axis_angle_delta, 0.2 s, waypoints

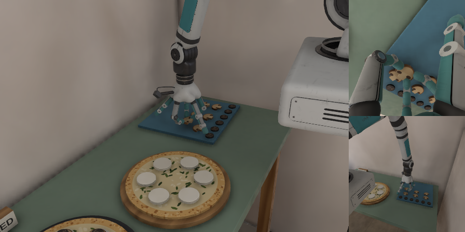R 523 -179 37, 0 0 -100, -23 -97 0, 31, tips 0 -24 133, 110 -36 132, 14 18 133, -14 19 133, -108 -35 134. Base. Camera 107 694 574, 41 -78 -47, -89 -44 -5

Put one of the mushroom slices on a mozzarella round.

position: -0.1 0.4 1.2; gripper: 2.9; thumb: 0.0 0.1 -0.1; index: 0.0 0.0 0.0; middle: -0.1 0.0 -0.1; ring: 0.1 -0.1 -0.1; little: -0.2 -0.1 -0.2
